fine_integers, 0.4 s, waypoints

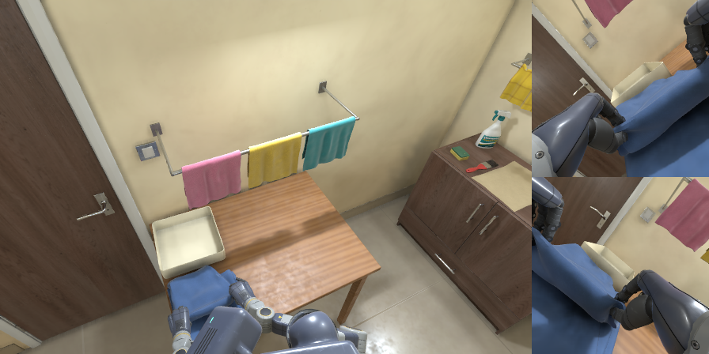R 461 -101 874, 48 12 -87, 84 20 50, 3, tips 19 33 124, 22 51 126, 8 50 127, -12 47 122, -28 88 110. L 455 101 875, 50 -4 -87, -86 9 -50, 3, tips 11 -33 124, 22 -50 125, 6 -51 127, -13 -50 123, -28 -49 109. Base. Camera -111 3 2159, 64 -28 -72, -40 -91 0
46130,-10116,87389,17118,21713,5801,278,1851,3272,12405,2188,5095,12588,826,5004,12674,-1241,4718,12183,-2786,8777,10970,45516,10085,87456,-18364,20299,-5354,271,1132,-3256,12386,2160,-4966,12547,608,-5088,12665,-1328,-4990,12293,-2806,-4929,10942,0,0,0

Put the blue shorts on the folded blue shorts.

45906,-10124,87533,17112,21710,5805,0,1978,6896,10680,1862,2674,11350,475,3728,11948,-1242,4719,12181,-2767,8863,10972,45261,10065,87574,-18359,20292,-5369,0,1980,-7126,10526,1806,-2660,11343,495,-3779,11972,-1263,-4709,12169,-2797,-4925,10943,-5025,4,0
